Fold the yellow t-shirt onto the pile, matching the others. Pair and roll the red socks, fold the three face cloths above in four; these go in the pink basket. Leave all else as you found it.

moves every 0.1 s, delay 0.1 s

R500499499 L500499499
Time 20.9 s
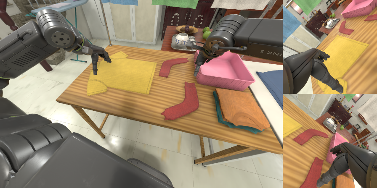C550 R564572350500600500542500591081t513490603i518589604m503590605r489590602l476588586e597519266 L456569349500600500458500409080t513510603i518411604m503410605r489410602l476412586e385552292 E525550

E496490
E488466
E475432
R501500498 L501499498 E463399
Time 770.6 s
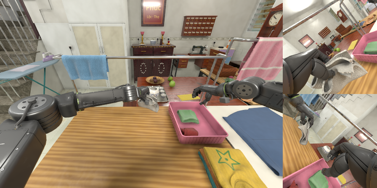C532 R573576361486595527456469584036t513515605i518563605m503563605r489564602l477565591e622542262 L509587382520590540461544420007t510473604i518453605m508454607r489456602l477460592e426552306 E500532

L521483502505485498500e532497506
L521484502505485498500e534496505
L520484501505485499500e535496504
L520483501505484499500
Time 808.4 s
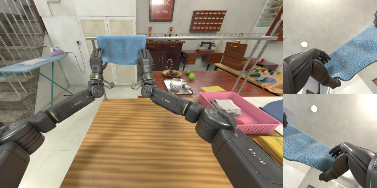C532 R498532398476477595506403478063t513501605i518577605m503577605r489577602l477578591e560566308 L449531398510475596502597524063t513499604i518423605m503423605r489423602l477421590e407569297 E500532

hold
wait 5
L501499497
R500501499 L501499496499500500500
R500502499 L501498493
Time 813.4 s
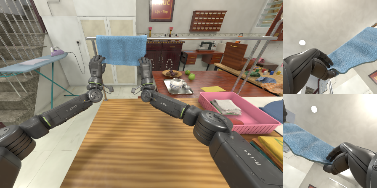C532 R498539399476477594506403478016t513525605i518553606m503554606r489554602l476556592e559569308 L449536394510482598502598518015t513474605i518447606m504446605r489446602l477444592e402571293 E500532

R501500498498500499500t500505500i500494500m500494500r500494500l500494500 L501502499t500495500i500506500m500505500r500506500
R501500499497500499500t500505500i500494500m500494500r500494500l501494500 L501502499499500500500t500495500i500506500m500505500r500506500l500505500
Rt500505500i500493500m500494500r500494500l501494500 L501502498499500500500t500495500i500506500m500505500r500506500l500505500
R501500499497500500500t500505500i500493499m500494500r500494500l500494500 L501502498t500494500i500506500m500505500r500506500
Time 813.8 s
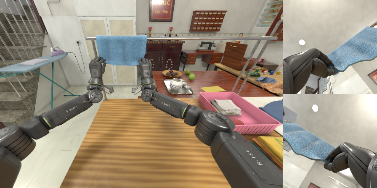C532 R498539399475480595505402481004t513530605i518546606m503547606r489547603l477549592e560569308 L449537394510483598502599517003t513469605i518453606m504452606r489453603l477450592e402571293 E500532

R501499498498500500500t500506499i500493498m500493499r500494499l500494500 L501502498499500500500t500493499i500508498m500506499r500506500l500505500
Rt500507499m500493499r500494499l500494500 Lt500491499m500506500r500506499l500505500
Rt500511497i499493498m500496498 Lt500495498i499505498m500506499l500505500
Rt502524491i498486495m501493496 Lt500493498l500505500
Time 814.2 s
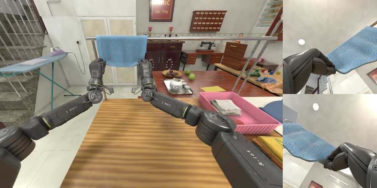C532 R498539399475482595505402483001t513530606i518544606m503543607r489539602l476542592e561569308 L449538394510484598502599516000t512469607i519457606m503456607r489461602l477456592e402571292 E500532

Rt504535482i497480490m501489493 Lt502478494i498511496m500506497
Rt504537480i497478489m501488493 Lt504466486i498516492m501509495
Lt506458479i497521489m501511493
Lt506459479
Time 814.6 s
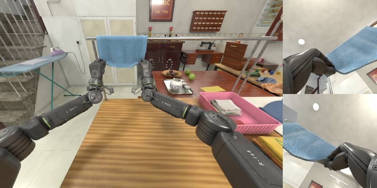C532 R498539399475482595505402483000t513533605i518543606m504544607r489538602l477540592e561569308 L449538394510484598502599516000t512468606i518457606m503457607r489462602l477460592e402571292 E500532

hold
hold
hold
hold
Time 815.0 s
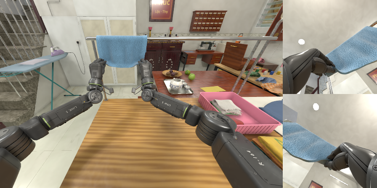C532 R498539399475482595505402483000t514533605i519543606m506544607r489538602l477540592e561569308 L449538394510484598502599516000t513466606i519457606m506456607r489462602l477460592e402571292 E500532

hold
R501498494499501500500 L501498496499501501500
R502496489497501499500 L501497493498501501500
R503494481496502499500 L501495489496502501500
R504492475494502499500 L501494485495502501500
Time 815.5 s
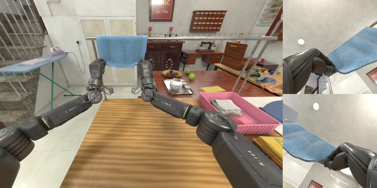C532 R498539398476483596504401484000t514533605i519543606m506544607r489538602l477540592e562569308 L449538393510485598502599515000t513466606i519457606m506456607r489462602l477460592e401571292 E500532

R505491471493502498500 L501494482494502501500
R504491469493501498500 L502494479493503501500
R504491469493501498500e523497495 L502494478493503501500
R504492469493501498500 L502493477492503502500
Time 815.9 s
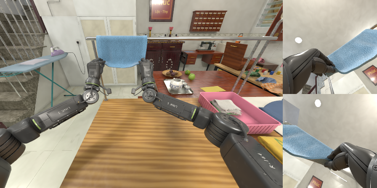C532 R499537391478491597502400491000t514533605i519543606m506544607r489538602l477540592e570570306 L449537388512491599501600509000t513466606i519457606m506456607r489462602l477460592e397570289 E500532

R504491469490501498500 L502492476490502502500
R504492469487501497500 L503492474488501502500
R504491469485501497500 L503492471486500502500
R504492469484500496500 L504492470484500503500e482479482
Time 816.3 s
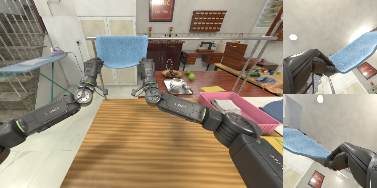C532 R500535382479501598500400501000t514533605i519543606m506544607r489538602l477540592e577568305 L449535382515501599500600499000t513466606i519457606m506456607r489462602l477460592e391567284 E500532

R504492469484500497500 L504492468483500503500e483475482
R504493469484500497500 L505493468483501503500e484475482
R503494468484500496500 L505494467483501503500e486477483
R503494469483500496500 L505495468483500503500
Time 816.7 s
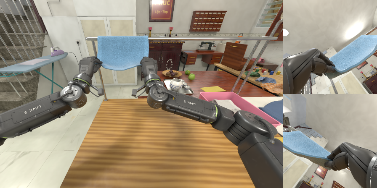C532 R501534372480518596497402518000t514533605i519543606m506544607r489538602l477540592e582564303 L450533373514518597497598482000t513466606i519457606m506456607r489462602l477460592e386561278 E500532

R503495469483499496500e510478497 L504496468483500503500
R503497469483500496500e508478497 L505497468483500503500e494488489
R504498469482500496500 L504498469482500503500e493479486
R503499469482500496500 L505499469482500503500
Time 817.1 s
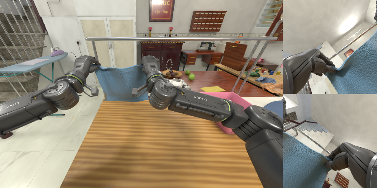C532 R502533363480535591493406535000t514534605i519543606m506544607r489538602l477540592e585558302 L451533363514535593495594465000t513466606i519457606m506456607r489462602l477460592e382555273 E500532

R502500469482499496500e504473496 L504500470481500503500
R502500469482499496500e508446488 L504501469481500503500
R503501470482500496500e511431481 L504501470481501503500
R505502471482501496500e510430477 L504502470482501503500
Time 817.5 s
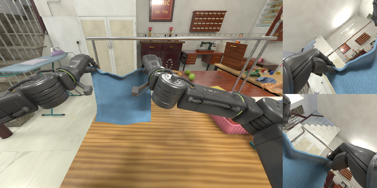C532 R502533354481553583488415551000t514534605i519543606m506545607r489538602l477540592e587549301 L452533354512553584492585448000t513466606i519457606m506456606r489462602l477460592e380548269 E500532

R505502474484501497500e507446479 L504502474484500503500
R505502479487501497500e504462483 L504503479487500502500
R503502487491500498500e502478489 L503502487
R502501493 Lm498512494
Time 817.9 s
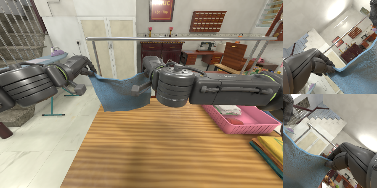C532 R503535346484566573486425565000t514534605i519543606m506545607r489538602l477540592e590531295 L453535345511567573490574434000t513466606i519457606m506457606r489462602l477460592e380544267 E500532

hold
L501499498
hold
hold
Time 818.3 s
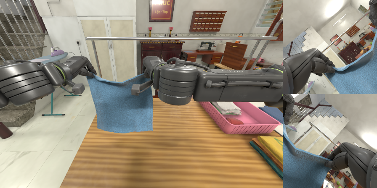C532 R504535344485570570485428568000t514535605i519544606m506545607r489538602l477540592e590528293 L453535344511570571489572431000t512466606i519457606m502457606r489462602l477460592e380544267 E500532

hold
hold
hold
hold
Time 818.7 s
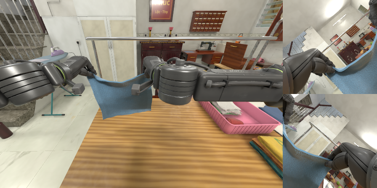C532 R504535344485570570485428568000t514535605i519544606m506545607r489538602l477540592e590528293 L454535344511570571489572431000t512466606i519457606m502457606r489462602l477460592e380544267 E500532

hold
hold
hold
hold
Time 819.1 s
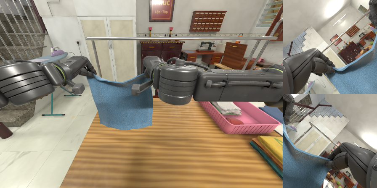C532 R504535344485570570485428568000t514535605i519544606m506545607r489538602l477540592e590528293 L454535344511570571489572431000t512466606i519457606m502457606r489462602l477460592e380544267 E500532

hold
hold
hold
hold
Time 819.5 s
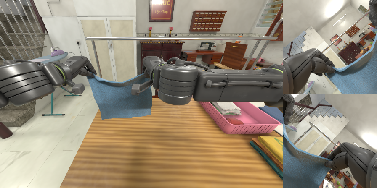C532 R504535344485570570485428568000t514535605i519544606m506545607r489538602l477540592e590528293 L454535344511570571489572431000t512466606i519457606m502457606r489462602l477460592e380544267 E500532

hold
hold
hold
hold
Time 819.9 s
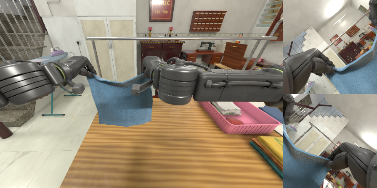C532 R504535344485570570485428568000t514535605i519544606m506545607r489538602l477540592e590528293 L454535344511570571489572431000t512466606i519457606m502457606r489462602l477460592e380544267 E500532

hold
hold
hold
hold
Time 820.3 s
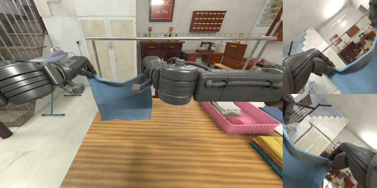C532 R504535344485570570485428568000t514535605i519544606m506545607r489538602l477540592e590528293 L454535344511570571489572431000t512466606i519457606m502457606r489462602l477460592e380544267 E500532

hold
hold
hold
hold
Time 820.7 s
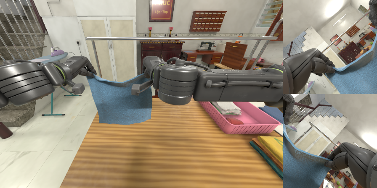C532 R504535344485570570485428568000t514535605i519544606m506545607r489538602l477540592e590528293 L454535344511570571489572431000t512466606i519457606m502457606r489462602l477460592e380544267 E500532

hold
hold
hold
hold
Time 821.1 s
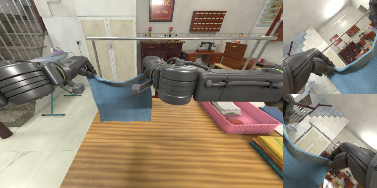C532 R504535344485570570485428568000t514535605i519544606m506545607r489538602l477540592e590528293 L454535344511570571489572431000t512466606i519457606m502457606r489462602l477460592e380544267 E500532

hold
hold
hold
hold
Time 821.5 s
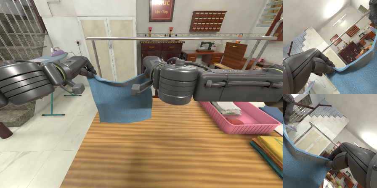C532 R504535344485570570485428568000t514535605i519544606m506545607r489538602l477540592e590528293 L454535344511570571489572431000t512466606i519457606m502457606r489462602l477460592e380544267 E500532

hold
hold
hold
hold
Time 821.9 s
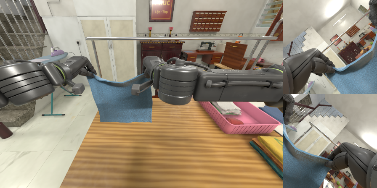C532 R504535344485570570485428568000t514535605i519544606m506545607r489538602l477540592e590528293 L454535344511570571489572431000t512466606i519457606m502457606r489462602l477460592e380544267 E500532

hold
hold
hold
hold
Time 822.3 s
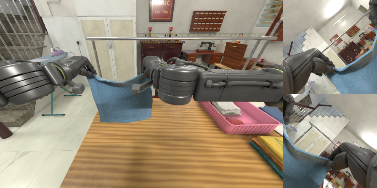C532 R504535344485570570485428568000t514535605i519544606m506545607r489538602l477540592e590528293 L454535344511570571489572431000t512466606i519457606m502457606r489462602l477460592e380544267 E500532

hold
hold
R501500499
Re500497502 L501500499e499497500
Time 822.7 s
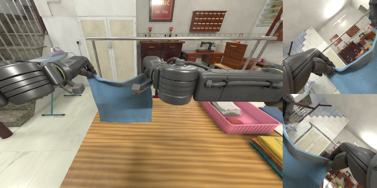C532 R504535344485570570485428568000t514535605i519544606m506545607r489538602l477540592e590528293 L454535344511570571489572431000t512466606i519457606m502457606r489462602l477460592e380544267 E500532

Re500494502 Le499494499
Re500489502 Le498491499
R501501498e500486502 Le498489498
Re500482502 Le497487498
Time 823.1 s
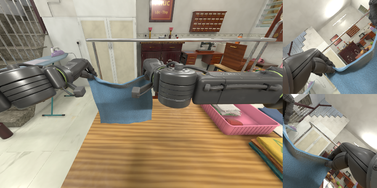C532 R504537344485570570485428568000t514535605i519544606m506545607r489538602l477540592e590529294 L454537344511570571489572431000t512466606i519457606m502457606r489462602l477460592e380545267 E500532

Re500480502 Le497485497
Re499478502 Le497485497
Re498476502 Le497484498
Re498474503 Le498483498
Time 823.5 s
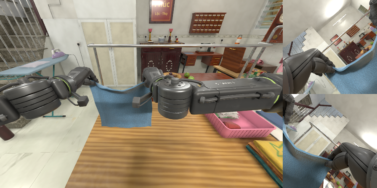C532 R504545344485569570485428568000t514535605i519544606m506545607r489538602l477540592e591530294 L454545344511570571489572431000t512466606i519457606m502457606r489462602l477460592e379548266 E500532

Re497473503 Le498482498
Re496473503 Le498483498
R501499499e496475502 Le499485498
Re495478502 Le499487499
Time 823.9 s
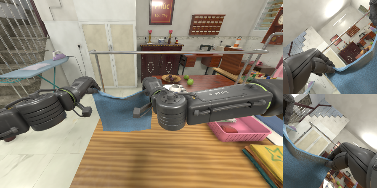C532 R504554344485569570485428568000t514535605i519544606m506545607r489538602l477540592e590531295 L454554344511569571489572431000t512466606i519457606m502457606r489462602l477460592e378551265 E500532

hold
Re496486501 L501498499e500492500
hold
R501498499
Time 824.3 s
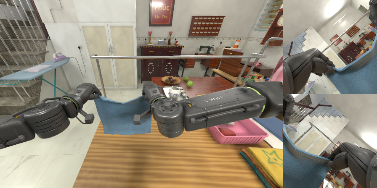C532 R504559344485570570485428568000t514535605i519544606m506545607r489538602l477540592e589531295 L454559344511570571489572431000t512466606i519457606m502457606r489462602l477460592e378553265 E500532

hold
hold
hold
hold
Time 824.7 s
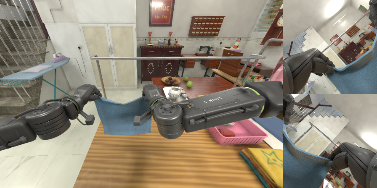C532 R504560344485570570485428568000t514535605i519544606m506545607r489538602l477540592e589530295 L454560344511570571489572431000t512466606i519457606m502457606r489462602l477460592e378554264 E500532

hold
R501501498498500500500 L500500498498500501500
R501502497495500499500e498490496 L499502497495500501500
R502505496491500498500e498484493 L499505495491500502500
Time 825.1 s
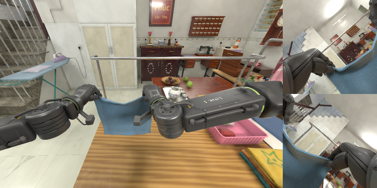C532 R504560344485570570485428568000t514535605i519544606m506545607r489538602l477540592e589530295 L454560344511570571489571431000t512466606i519457606m502457606r489462602l477460592e378554264 E500532

R503507494488500497500e497477490 L498508494488500502500
R503509492486500497500e496475489 L498509492486500502500
R503510491485500497500e495474488 L498510491485500502500
R503511490485500497500e494475488 L499511490484500502500
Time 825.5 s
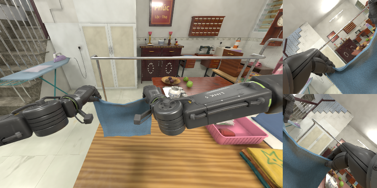C532 R504563342487577562483437575000t514535605i519544606m506545607r489538602l477540592e588524293 L453563342509577563488563424000t512466606i519457606m502457606r489462602l477460592e378552264 E500532

R502511489485500497500t503532482e495480490 L500511489484500502500
R502511487485501497500 L501511487485500503500
R501512485484501497500 L501512485485500503500
R501512481485500497500 L501513481485500503500
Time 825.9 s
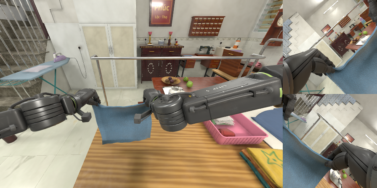C532 R505567339489586549482450584000t514535605i519544606m506545607r489538602l477540592e587518290 L452567339507587549487550414000t512466606i519457606m502457606r489462602l477460592e378551265 E500532

R500513479485500497500 L501513479485500503500
R501513478485500497500 L501513478485500502500
R500514481485500497500 L501513481486500502500
R500515488488500497500 L501514488488500502500
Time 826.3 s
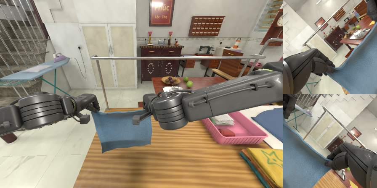C532 R505571333492593535481464591000t514535605i519544606m506545607r489538602l477540592e586516289 L452571333505594535486535408000t512466606i519457606m502458606r489462602l477460592e378550265 E500532

R500516496491500498500e496502504 L501515496491500502500
R501517506 L501517506
R501517513 L501518513
R501517516 L501518517
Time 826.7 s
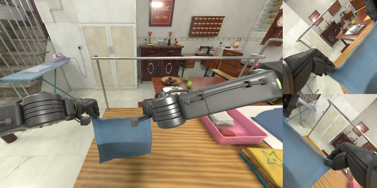C532 R505576331495597524480475595000t514535604i519544606m506545607r489538602l477540592e585517290 L452576330503597524485525404000t512466606i519457606m502458606r489462602l477460592e379550266 E500532

R501516518 L500516518
R501516518499500500500 L500516518499500500500
R501515518 L500515518
R501515518e499517510 L500515518
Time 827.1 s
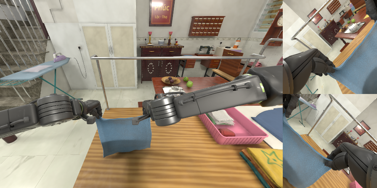C532 R505581336495597523480476595000t514535604i519544606m506545607r489538602l477540592e584520293 L452581336503597523485523404000t512466606i519457606m502458606r489462602l477460592e380552269 E500532

R501515519 L501514518
R501515518499500500500i496478489 L500515518499500500500
R501515518 L501515518e507502511
R501515517 L501516517
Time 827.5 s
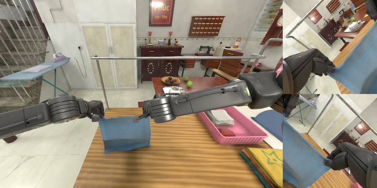C532 R505586342495597522480478595000t514535604i519544606m506545607r489538602l477540592e583525296 L452586342503597522485522404000t512466606i519457606m502458606r489462602l477460592e381554271 E500532

R501516517499500500500 L500516517499500501500
R501517516 L500517516
R501517516499500500500 L501517516
R501518516 L501517516499500500500
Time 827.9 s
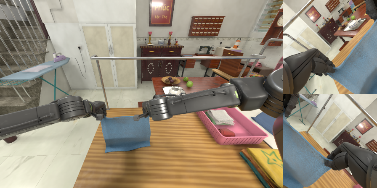C532 R505592348495598521480479596000t514535604i519544606m506545607r489538602l477540592e582529298 L452592347503598521485521403000t512466606i519457606m502458606r489462602l477460592e383555274 E500532

R501518516499499499500 L501517516
R500518516 L500517515499500500500
R500517515499500500500e491511507 L500517515499500500500
R500517515499500500500e493510506 L500518515
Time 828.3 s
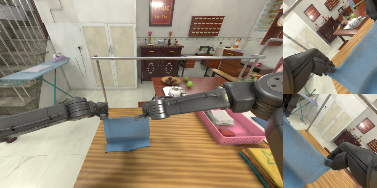C532 R505597353496598519479480596000t514535604i519544606m506545607r489538602l477540592e580533300 L452597352503598519485520403000t512466606i519457606m502458606r489462602l477460592e385557277 E500532

R501517515e492510506 L500518516499500500500
R501517516499500500500 L501517516499500501500
R501518516499500500500 L501517515
R501518515498500500500 L501518515499500501500
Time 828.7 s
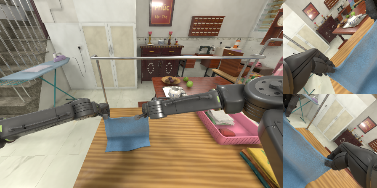C532 R505603358496598518479481596000t514535604i519544606m506545607r489538602l477540592e578536302 L452603358503598518485518403000t512466606i519457606m502458606r489462602l477460592e387559280 E500532

R501518515 L500518515499500500500
R501518515 L500518515
R501518515499500500500 L500518515499500500500
R501518515 L501518515e511505511
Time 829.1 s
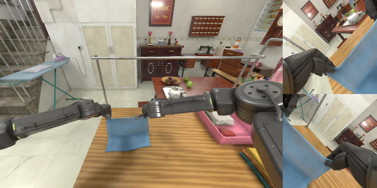C532 R505608363496599516479483596000t514535604i519544606m506545607r489538602l477540592e576540304 L452609363502599517485517403000t512466606i519457606m502458606r489462602l477460592e390561283 E500532

R501517514499500500500 L501517515e511505511
R501515512 L501515512499500500500e510503510
R501512510 L500512510
hold
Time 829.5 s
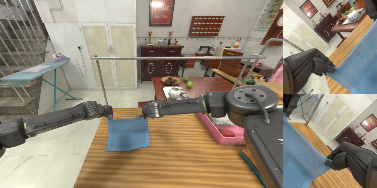C532 R505614368496599515479484597000t514535604i519544606m506545607r489538602l477540592e573544305 L452615367502599516485516402000t512466606i519457606m502458606r489462602l477460592e393563286 E500532

hold
R500501500
hold
hold
